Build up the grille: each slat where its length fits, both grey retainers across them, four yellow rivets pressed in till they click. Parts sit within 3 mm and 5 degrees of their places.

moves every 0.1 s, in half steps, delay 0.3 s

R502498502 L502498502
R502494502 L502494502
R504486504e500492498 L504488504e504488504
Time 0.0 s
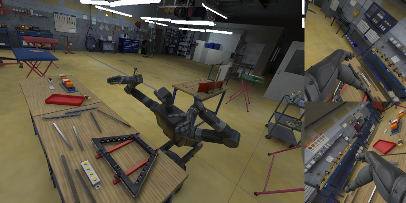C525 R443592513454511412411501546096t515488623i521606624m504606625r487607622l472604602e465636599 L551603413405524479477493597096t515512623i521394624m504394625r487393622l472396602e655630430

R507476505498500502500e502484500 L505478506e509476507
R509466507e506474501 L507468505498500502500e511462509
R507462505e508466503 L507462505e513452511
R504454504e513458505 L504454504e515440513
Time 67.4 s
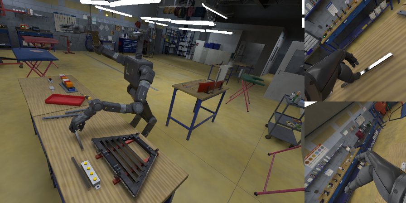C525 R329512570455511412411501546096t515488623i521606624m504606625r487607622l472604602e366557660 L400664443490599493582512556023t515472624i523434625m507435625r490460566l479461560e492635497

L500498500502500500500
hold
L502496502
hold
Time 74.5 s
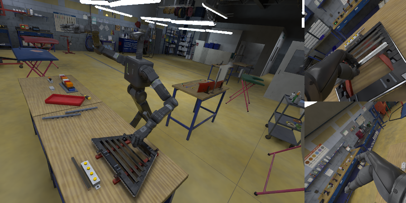C525 R330511570455511411411501546096t515488623i521606624m504606625r487607622l472604602e366557660 L503662425491599492577512563011t515462624i522435627m503437626r490460566l479461560e562622511

L500516502500500502500
L500522502
L500522502
L498518502
L498516502
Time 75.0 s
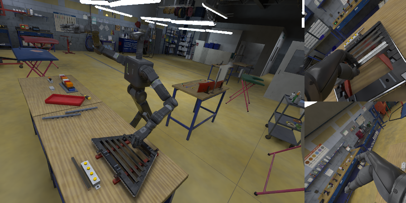C525 R330511570455511411411501546096t515488623i521606624m504606625r487607622l472604602e366557660 L503664425490599492577512563011t515462624i522435627m503437626r490460566l479461560e562622512

L500512502
L500512502
hold
hold
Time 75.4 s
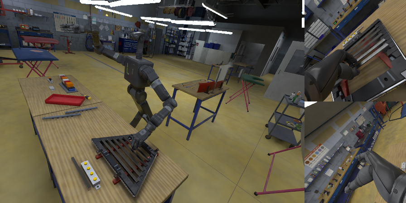C525 R330511570455511411411501546096t515488623i521606624m504606625r487607622l472604602e366557660 L503668425490599492577513563011t515462624i522435627m503437626r490460566l479461560e561624512

hold
L498498502t499497500i500502500m500504499
Lt500499500i500501500m500501500
Lt500500499i500499500m500499500
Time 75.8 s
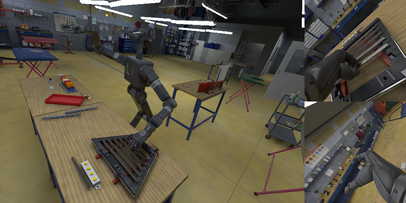C525 R330511570455511411411501546096t515488623i521606624m504606625r487607622l472604602e366557660 L504669425490599492577513563011t515462624i522435627m503437626r490460566l479461560e561625513

Lt500500499i500498500m500498500
Lt500501500i500497500m500498500
Lt500502500i500497500m500497500
Lt500506500i500496500m500495500
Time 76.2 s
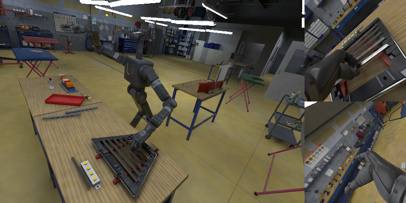C525 R330511570455511411411501546096t515488623i521606624m504606625r487607622l472604602e366557660 L503669426490599492577513563013t515464625i522435627m502436626r490460566l479461560e561625513

Lt500507499i501500499m502495499
Lt500505500i501502499m503497499
Li501503499m503497500
L498496500
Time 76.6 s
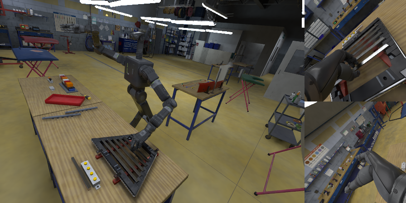C525 R330511570455511411411501546096t515488623i521606624m504606625r487607622l472604602e366557660 L504669426490599492577513563021t514468625i522431627m503433626r490460566l479461560e561625513

L498486500i500502500m502498501
L498474500t501500500
L498456502m501501500
L500442502m500503500
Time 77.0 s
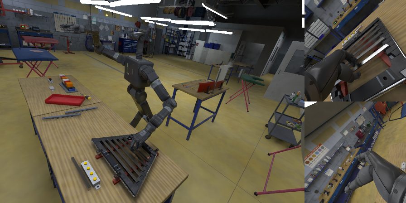C525 R330511570455511411411501546096t515488623i521606624m504606625r487607622l472604602e366557660 L504669426490599492577513563024t514471625i523434626m506431625r490460566l479461560e561625513

L500436502m499505500
L498444500
L498456500502502500500
L498472502
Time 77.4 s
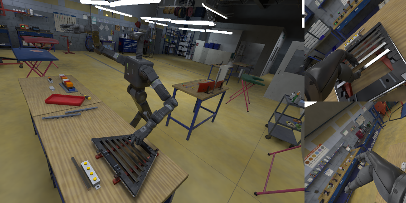C525 R330511570455511412411501546096t515488623i521606624m504606625r487607622l472604602e366557660 L504659426490599492577513563022t515471625i523435626m507433626r490460566l479461560e563621511

L500484502
hold
hold
hold
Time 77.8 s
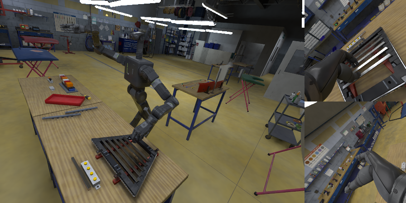C525 R330511570455511411411501546096t515488623i521606624m504606625r487607622l472604602e366557660 L503653426490599493577512563021t515471625i523435626m506435626r490460566l479461560e563619510

L498498500 B501503502
B503511506
B506524513
B509536519
B511545524
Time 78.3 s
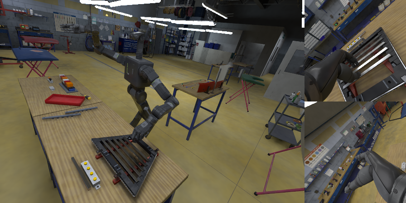C525 R330511570455511411411501545096t515488623i521606624m504606625r487607622l472604602e366557660 L504653426490599493577512563021t515471625i523435626m506435626r490460566l479461560e563619510

B513552527
B513554528
B513554529
B512550527
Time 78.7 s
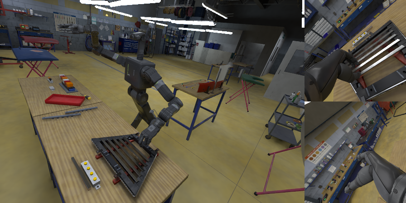C525 R336511550460511409409501540096t515488623i521606624m504606625r487607622l472604602e368557640 L518652414491599492574512567021t515471625i523435626m506435626r490460566l479461560e573619501

B510542523
B508533518
B505522513
B502510505
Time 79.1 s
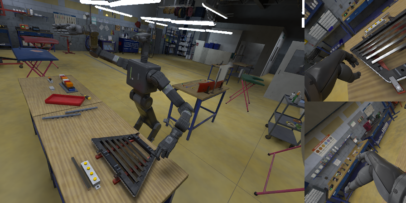C525 R352511511468512406405501532096t515488623i521606624m504606625r487607622l472604602e375557604 L545653393491599492567512573021t515471625i523435626m506435626r490460566l479461560e593619485

hold
hold
hold
hold
